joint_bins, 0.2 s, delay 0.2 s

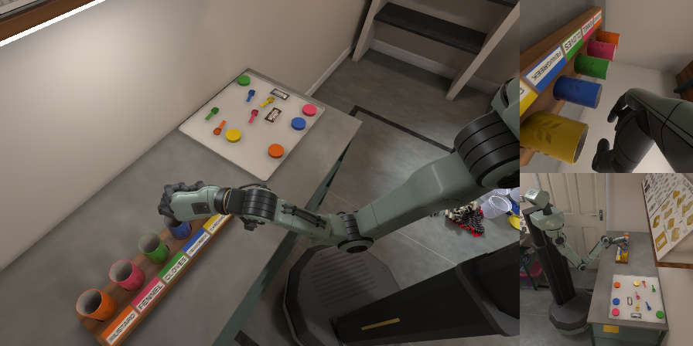R joints -76 16 115 -22 -63 -53, 347 593 158, 86 25 -44, -24 97 7, 22, tips 22 27 129, 23 85 130, 8 52 90, -13 48 80. Torso joints 534. Base. Camera -76 526 822, 52 -20 -83, -31 -95 4

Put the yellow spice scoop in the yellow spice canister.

150 132 133 141 103 137 50 128 128 128 128 128 128 128 128 128 128 128 128 128 128 128 128
